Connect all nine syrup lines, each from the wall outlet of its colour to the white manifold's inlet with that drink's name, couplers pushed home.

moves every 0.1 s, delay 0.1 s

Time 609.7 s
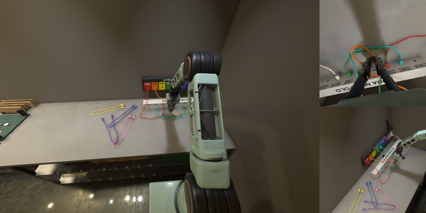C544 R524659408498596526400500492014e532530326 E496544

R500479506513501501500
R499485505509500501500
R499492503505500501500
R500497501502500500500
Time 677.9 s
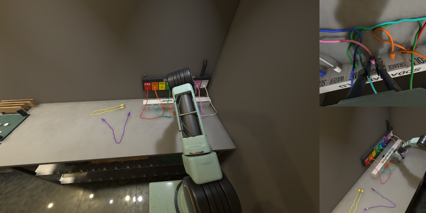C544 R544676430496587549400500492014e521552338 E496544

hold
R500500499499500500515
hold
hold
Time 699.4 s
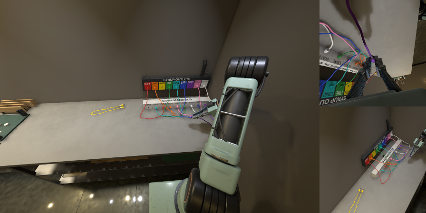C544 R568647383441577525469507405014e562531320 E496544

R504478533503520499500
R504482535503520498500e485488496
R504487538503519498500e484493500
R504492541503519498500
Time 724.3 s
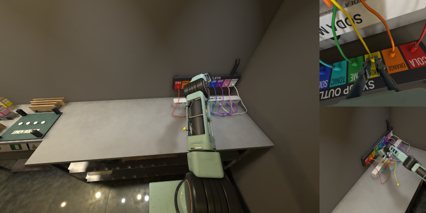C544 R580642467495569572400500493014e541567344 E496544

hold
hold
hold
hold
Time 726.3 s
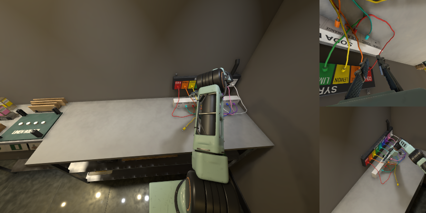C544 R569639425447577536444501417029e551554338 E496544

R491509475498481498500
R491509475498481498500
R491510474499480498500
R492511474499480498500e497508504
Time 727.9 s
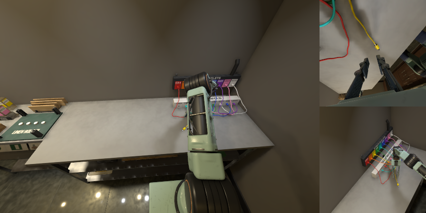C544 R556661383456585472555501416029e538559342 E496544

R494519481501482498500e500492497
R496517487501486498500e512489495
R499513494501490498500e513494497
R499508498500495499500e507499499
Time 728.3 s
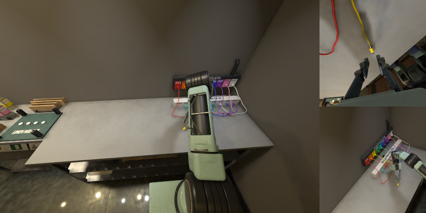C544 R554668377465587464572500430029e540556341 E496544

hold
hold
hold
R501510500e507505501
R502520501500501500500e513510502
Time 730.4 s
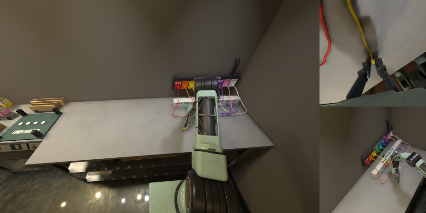C544 R554681377465587464571500430014e549562342 E496544

R500482501500510500500e512481491
R500478502500514500500
R498479504500517500500
R498483507500519500500
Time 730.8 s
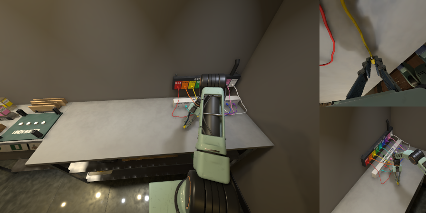C544 R554673378459587472556500417014e553554338 E496544

R498487509500519501500
R498490510500520501500
R497492510500520500500
R497493511500519500500
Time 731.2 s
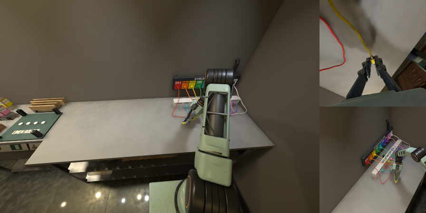C544 R553668382452587485529500404014e554548334 E496544

R497494511500519500500
R498494512501519500500
R498494512501519500500
R498494512500520500500e494489495
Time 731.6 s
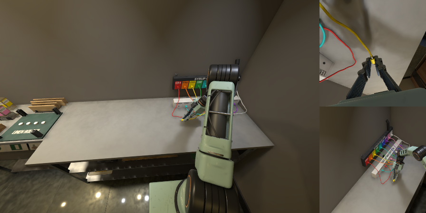C544 R552665388450587500501500400014e555543332 E496544

R497495511500520500500
R497495511500519500500
R497495512500519500500
R498495512500519500500
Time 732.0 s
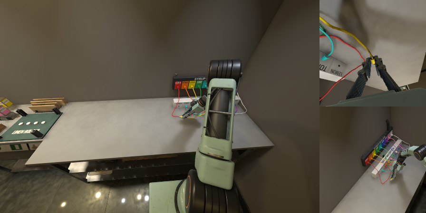C544 R551663393452587514471500404014e552539329 E496544

R498495511500519500500
R498494512501520500500
R497494512501519500500
R497495511500519500500
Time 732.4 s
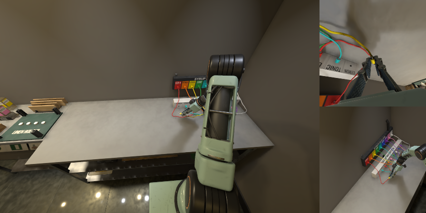C544 R550661398458586528445500417014e550534327 E496544

R498496511500519500500
R498496512500520500500e486493496
R498497512500520500500
R498498513500519500500
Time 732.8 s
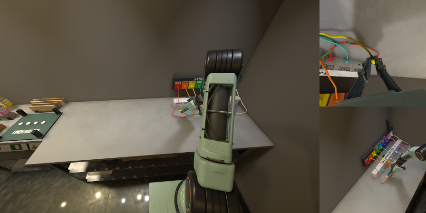C544 R549659403468587538423500437014e544531325 E496544

R499499513500519500500
R498502514500519500500
R497506515500519499500
R498512517500519499500
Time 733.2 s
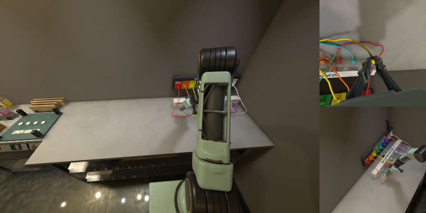C544 R548660409480587545408500461014e539530325 E496544

R499517518500519500500
R499525520501516500500
R499531520501514500500e489527520
R499530518500511500500
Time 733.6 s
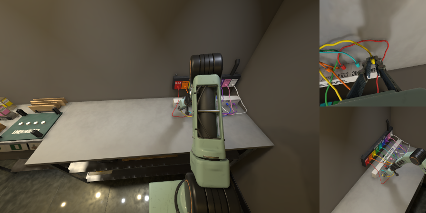C544 R548671417492587549401500485014e534539332 E496544

R499522514500508500500
R500512508501505500500
hold
hold
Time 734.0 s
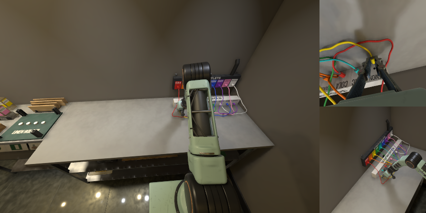C544 R547677421496587550400500493014e533545336 E496544

hold
R503497508
R505495515
R503497514
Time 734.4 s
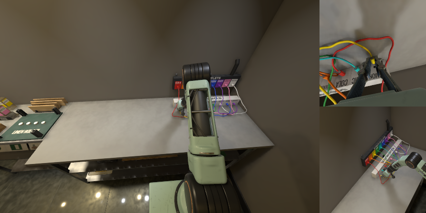C544 R549676424496587550400499493014e532546336 E496544

R500499510
R500500510501500499500
R499499511
R499500507501500500500
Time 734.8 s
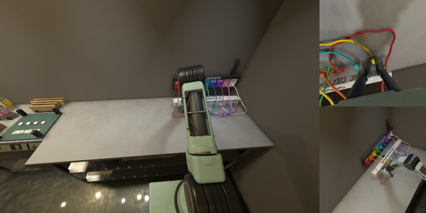C544 R549676428497587549400500493014e529549338 E496544

hold
hold
hold
R499498508500501500500
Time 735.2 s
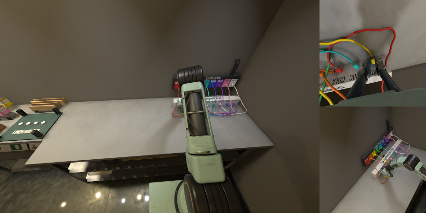C544 R548676429496587550400500493014e529549338 E496544

R499496512
R499496515
R499496518503501500500
R499496519505501500500
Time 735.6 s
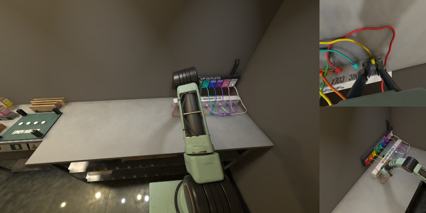C544 R548676431497588548400500494014e525552340 E496544

R499496518506500500500
hold
hold
R499497516
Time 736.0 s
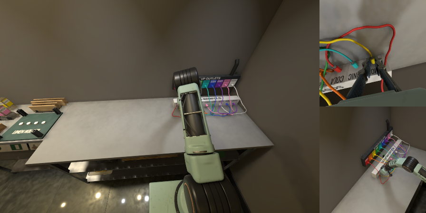C544 R548676431496587549400500493014e526552340 E496544

R499499514
R499500509503501500500
R499500504501501500500
R500500501500500500500
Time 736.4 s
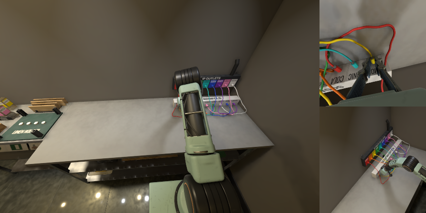C544 R548676430497587549400500494014e527551339 E496544

R500500499499500500500
hold
hold
hold
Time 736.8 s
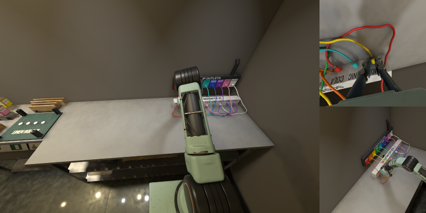C544 R548676430497587549400500494014e527551338 E496544

hold
R500500498
R500501497
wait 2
R500501497499500500515
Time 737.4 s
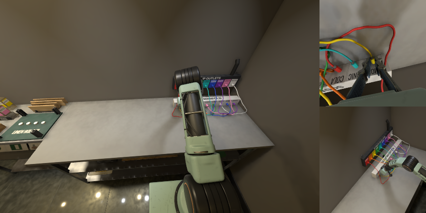C544 R548676430497587549400500494014e527551338 E496544

hold
hold
R500499500
R500498499
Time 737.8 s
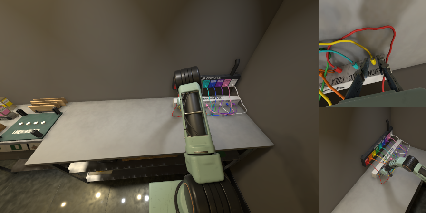C544 R548676429497587548400500494029e527551338 E496544

R500489493
R501479487
R502469480e496470483
R504464476
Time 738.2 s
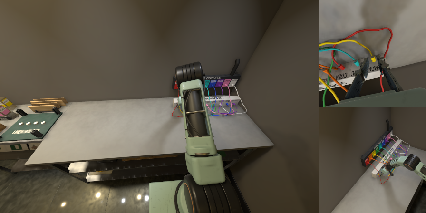C544 R549668424497587549400500494029e527542334 E496544

R512465476
R523472479500500500500
R536490488
R544507498500500500497
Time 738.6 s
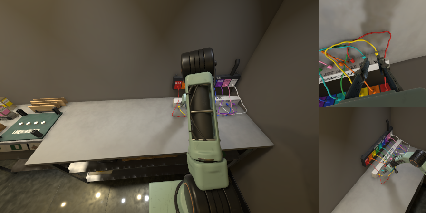C544 R558656417497587549400500494029e531532327 E496544

R547518505500499500500
R546520508e527524515
R543520509e524526515
R537520510e522526513
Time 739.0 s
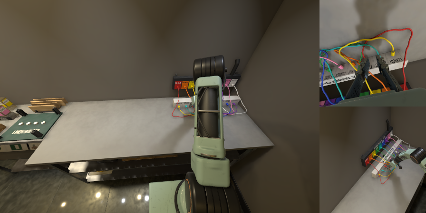C544 R578665419496587549400500493026e543541333 E496544

R523518511501500500500e516522510
R510516510e508518508
R502509507
hold
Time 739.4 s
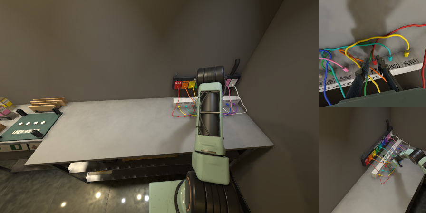C544 R584671423496587549400500493026e548549337 E496544

hold
hold
R500500500
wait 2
R500500501
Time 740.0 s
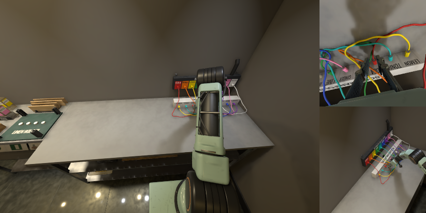C544 R584671423496587550400500493026e548549337 E496544

hold
R500500501
hold
hold
R499505506500500500494
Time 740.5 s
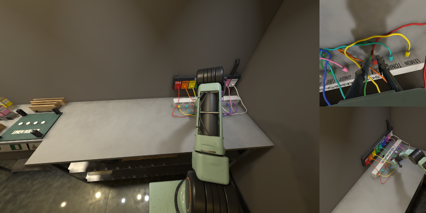C544 R584671423496587550400500493026e548549337 E496544

R499510512
R498513515500499500500
R498510515
R499505515
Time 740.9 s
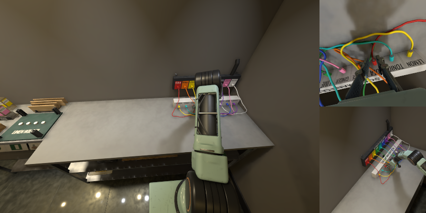C544 R583675428496587550400500492026e547556340 E496544

R500502514
R500500508
R499500503
hold
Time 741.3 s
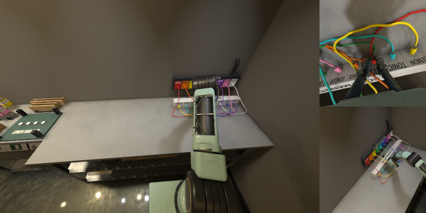C544 R583676433496587550400500492020e547559341 E496544

R499500501500500500480
hold
R500500500
hold
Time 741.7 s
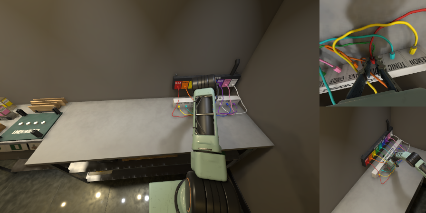C544 R583676433496587550400500492015e547559341 E496544

hold
hold
hold
hold
